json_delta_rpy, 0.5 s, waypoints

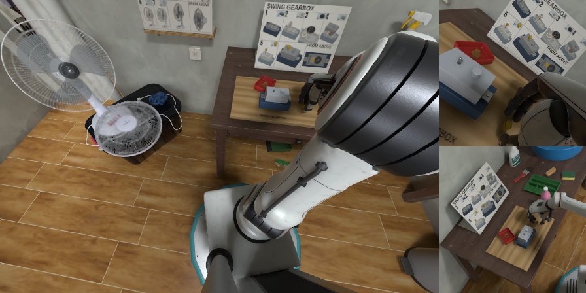R 477 -326 776, 0 0 -100, 96 -29 0, 34, tips 22 38 177, 34 92 179, 9 92 179, -14 57 94, -30 56 84. Camera 7 145 1307, 50 -8 -86, -15 -99 0

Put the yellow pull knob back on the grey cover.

{"arm": {"position": {"x": 0.2, "y": -0.3, "z": -8.1}, "rotation": {"roll": -0.1, "pitch": -0.1, "yaw": 0.0}, "grip": 0.19, "thumb": {"thumb_x": 0.1, "thumb_y": 4.8, "thumb_z": -1.0}, "index": {"index_x": 0.0, "index_y": -3.3, "index_z": -1.2}, "middle": {"middle_x": 0.0, "middle_y": -3.1, "middle_z": -1.2}, "ring": {"ring_x": -0.1, "ring_y": 0.0, "ring_z": -0.1}, "little": {"little_x": 0.3, "little_y": 0.1, "little_z": -0.2}}}
